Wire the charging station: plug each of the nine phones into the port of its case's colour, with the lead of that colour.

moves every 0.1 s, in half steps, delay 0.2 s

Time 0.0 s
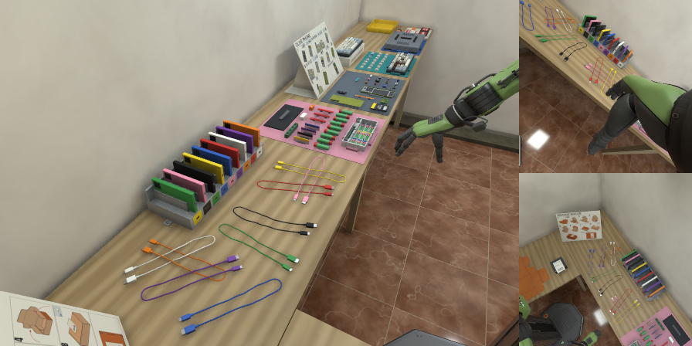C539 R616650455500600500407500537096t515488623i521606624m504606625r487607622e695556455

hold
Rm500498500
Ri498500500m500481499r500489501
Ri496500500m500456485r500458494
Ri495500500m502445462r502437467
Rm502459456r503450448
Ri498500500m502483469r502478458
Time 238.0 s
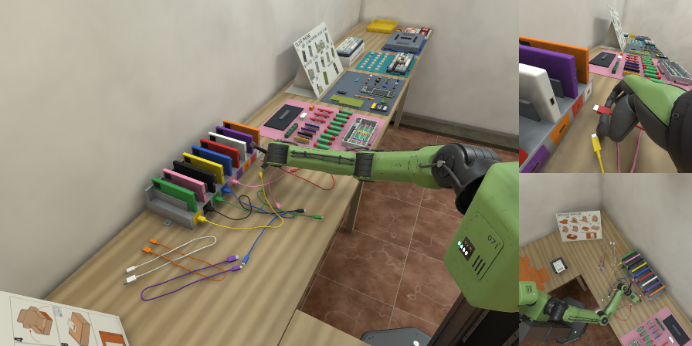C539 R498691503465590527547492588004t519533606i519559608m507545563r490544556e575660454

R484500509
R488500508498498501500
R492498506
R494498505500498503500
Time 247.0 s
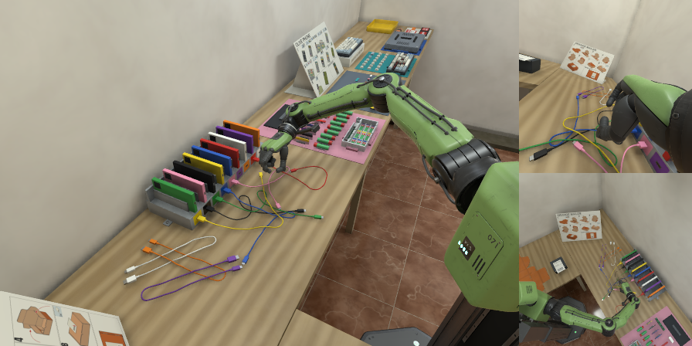C539 R507665453493586450433459438013t517527606i517567608m507543574r490541566e586604473

R520508422525450486500
R518512432527452485500
R518514438527452482500
R515514440526452481500
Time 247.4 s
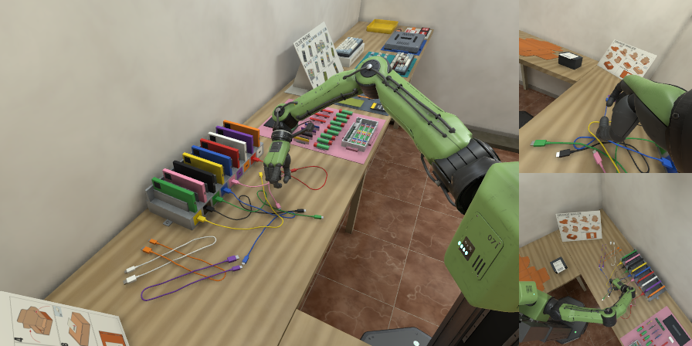C539 R513667436520594471461481410013t517527606i517567608m507543574r490541566e571590465

R513516441524454482500
R513520444521456482500
R514522451518460484500
R510520460514470488500
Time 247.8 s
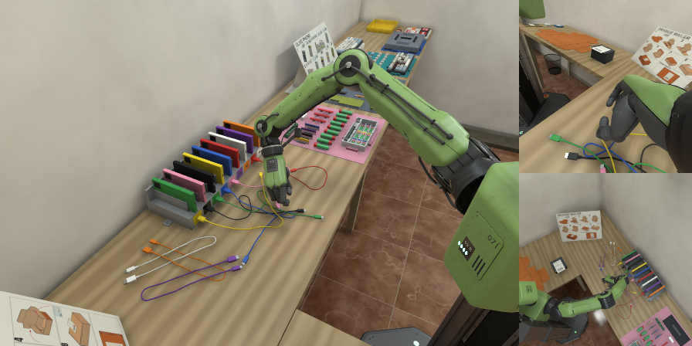C539 R516671427536593494488499401013t517527606i517567608m507543574r490541566e552580449

R508516469509478492500
R507508484505488496500
hold
hold
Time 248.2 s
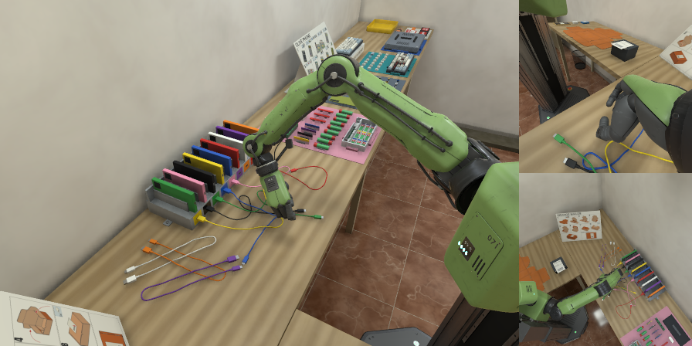C539 R518674420542590508505506400013t517527606i517567608m507543574r490541566e543579438

hold
B500500499
B500500489
B500500472
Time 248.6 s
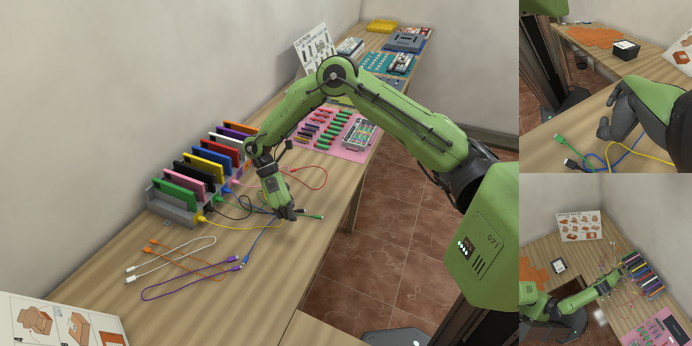C539 R519674421542590508505506400013t517527606i517567608m507543574r490541566e543579439

B500500455
B500500448
R501500501 B500500454
B500500471
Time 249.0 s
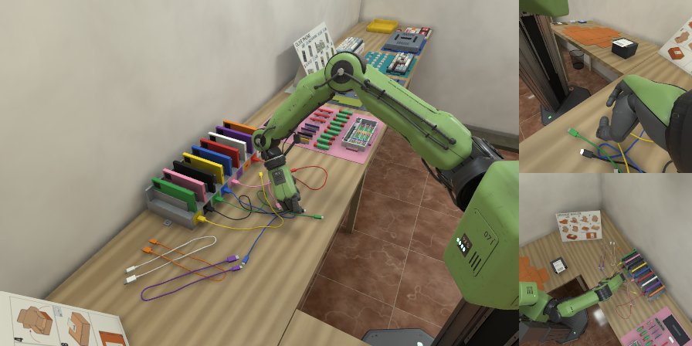C539 R528674434543590502493506400013t517527606i517567608m507543574r490541566e553579447

hold
hold
hold
hold
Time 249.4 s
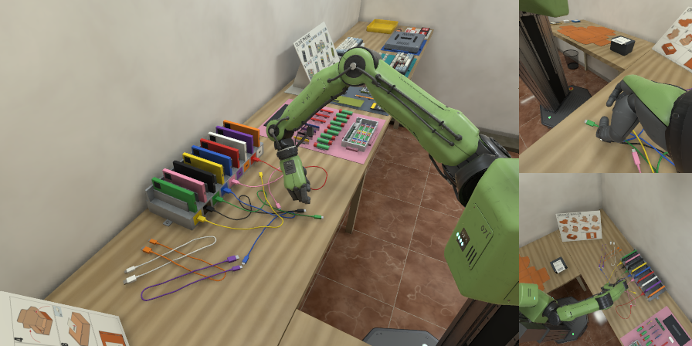C539 R531674437543590501489506401013t517527606i517567608m507543574r490541566e558579451

hold
hold
R500504500
R500516500e500516500
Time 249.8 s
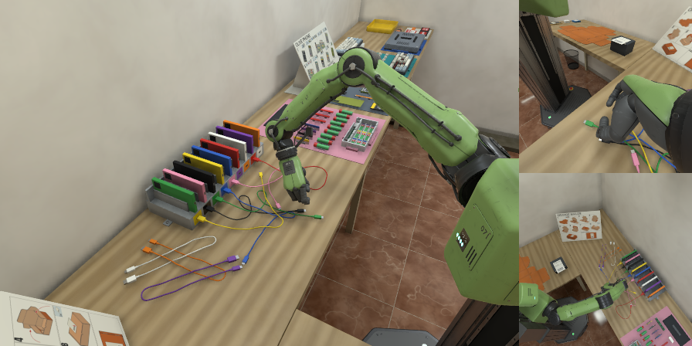C539 R531674437543590501489506401013t517527606i517567608m507543574r490541566e558579451

R500532500e500532500
R498546499e500544500
R498552499e498548499
R498550499e498548499
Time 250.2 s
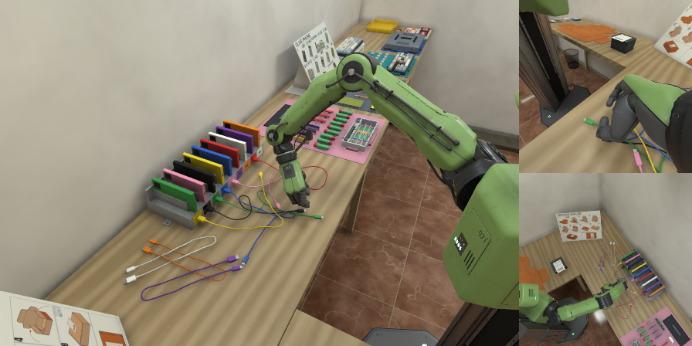C539 R531680437543590501489506401013t517527606i517567608m507543574r490541566e558585451

R500542500e502544501
R500526500e503532500
hold
hold
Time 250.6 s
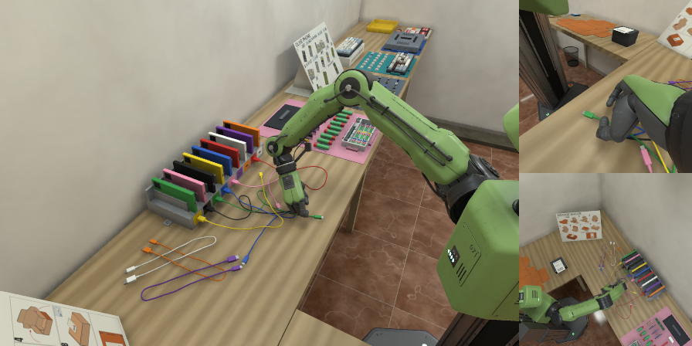C539 R531689437543590501489506401013t517527606i517567608m507543574r490541566e558594451

hold
hold
hold
hold
hold
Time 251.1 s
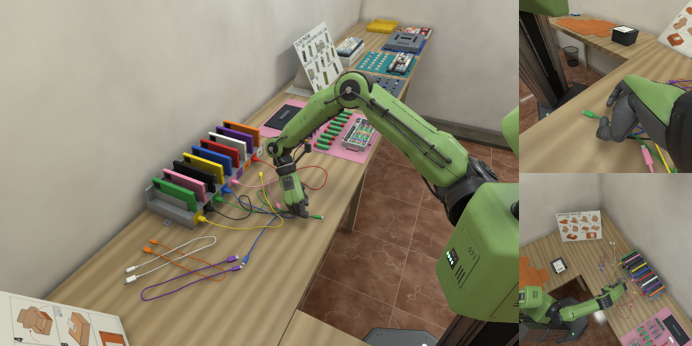C539 R531689437543590501489506401013t517527606i517567608m507543574r490541566e558594451

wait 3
R508506499498502499500
R518514497494502498500
R525520498493504496500
R527520499491504495500
R525520498493504496500
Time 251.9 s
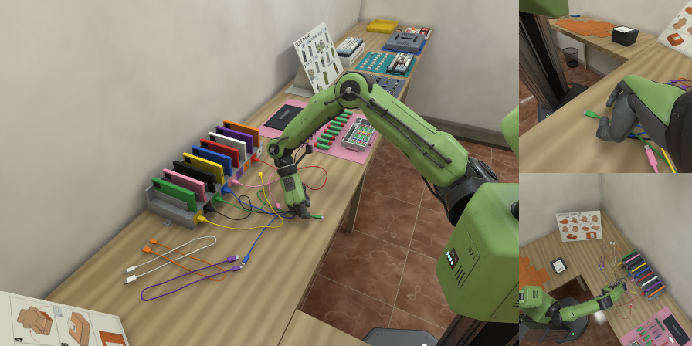C539 R534691436544590498488504401013t517527606i517567608m507543574r490541566e559595453

R524518497494502495500
R518516497495502496500
R513514498
R506512500
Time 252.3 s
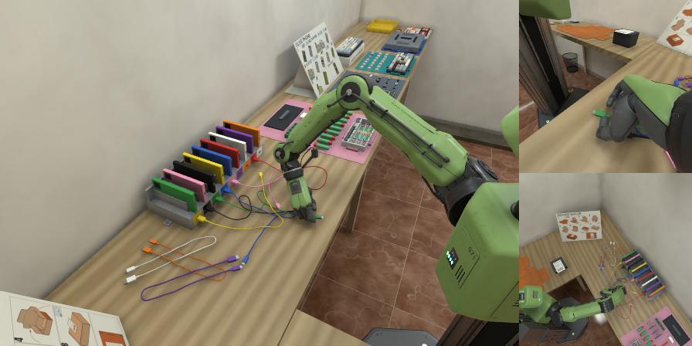C539 R539694436546588493486500401013t517527606i517567608m507543574r490541566e561599455

R501510498500500503500
R498510499
R498510499502498504500
R500508500i500499500
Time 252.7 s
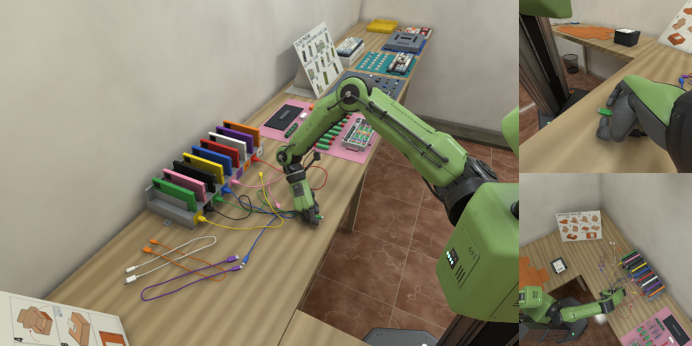C539 R540697436546589493485499401013t517527606i517567608m507543574r490541566e561600456

Rt499500501
hold
Rt498500501i500500501
Rt498504501i500497501
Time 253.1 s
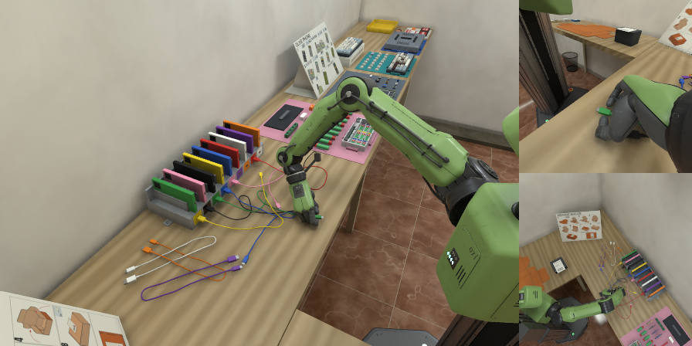C539 R540697436544589494486500401012t519527606i517566607m507543574r490541566e561599456

Rt499509501i501493501
R502508501t499509497i501492497m500500499r500500499
Rt501517492i503485492m500500497r500500497
Rt502521488i504481488
Ri503483490m500500497r500500497
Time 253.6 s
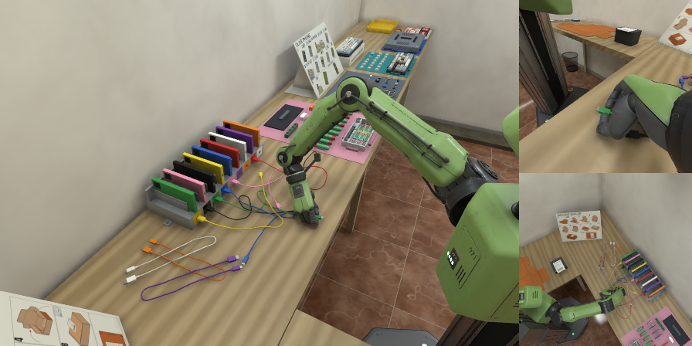C539 R540698436544589494486500401001t519535604i519560605m507543573r490541565e561600456

Ri503482489m500500497r500500497
Rt501519488m500500497
Ri503481488m500500497r500500497
Rm500500497
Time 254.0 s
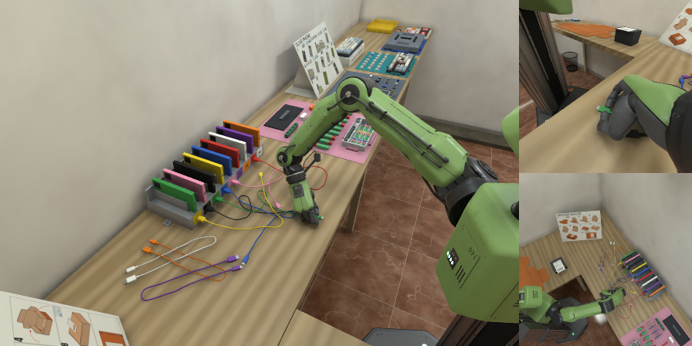C539 R539698436544589494486500401000t520537605i519560606m507543569r490541561e561600456

R503504500m500500497r500501497
R503502500
R503500500500502497500m500501498r500501498
R503496500
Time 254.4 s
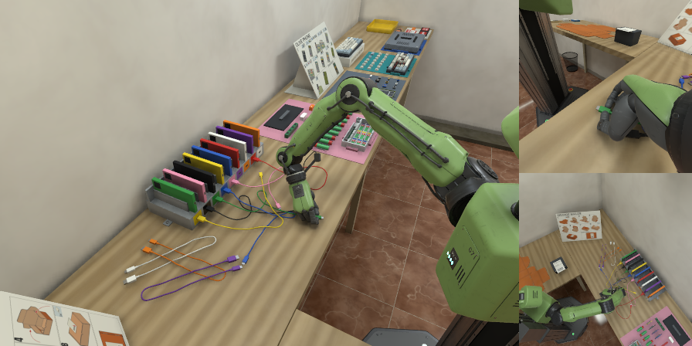C539 R540697436544589493486499401000t520537605i519560606m507543565r490541558e561600456

R503492500500502494500t501518488m500501498r500501498
R507486498499502489500t500514490i503485490m500501498
R513484498497504482500t499510493i502489493m500501498r500501498
R518478497495506478500t499505496i502493496m500501498
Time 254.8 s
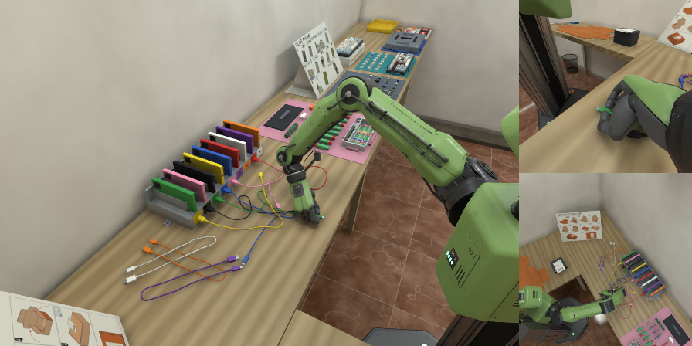C539 R541696436548587492485499401000t520537606i518560607m507545563r490543556e561600456

R521474497495508475500i501494497r499501499
R521472497495508475500t499504497m500500501r500501500
R517478499497506479500t500507497i501491496r500500501
R511486499498504487500
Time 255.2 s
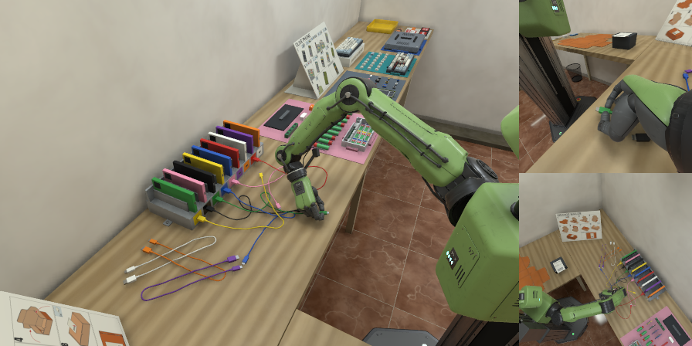C539 R545691435562578487480499402001t518536605i518559607m507546561r490544554e561600456

hold
hold
hold
Ri501492496
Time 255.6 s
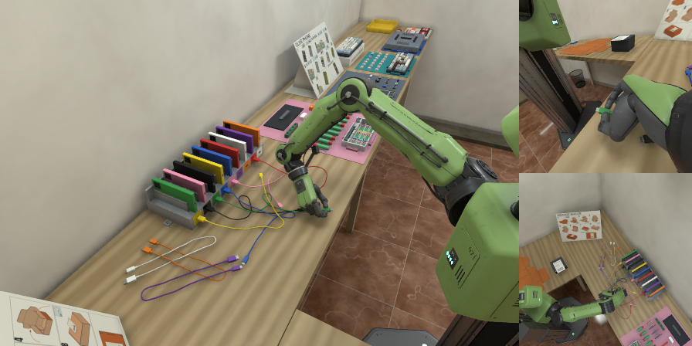C539 R547689435566574485478499402001t518536605i519559607m507545563r490543555e561600457

R501500498498500499500t500507497i501493496
R516494493490500499500t500507498i501494497
R534488487479500500500t500506498
R550480482469500500500
